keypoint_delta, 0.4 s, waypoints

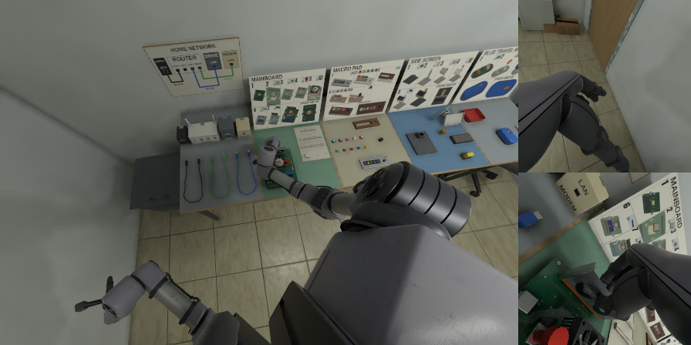R 84 852 469, 43 89 13, -19 -5 98, 8, tips 13 34 123, 21 57 126, 5 57 124, -12 43 56, -28 40 51. L -513 711 -182, -70 64 30, 2 -41 91, 96, tips 15 12 123, 26 -105 124, 5 -106 125, -16 -106 122, -40 -102 103. Base. Camera 926, 0 93 36, 100 0 0

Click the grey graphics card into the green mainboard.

R505520492500498504503500489t508545473i498473486m500478486r500500500l500500500 L500500498500500499500499499 B500500500
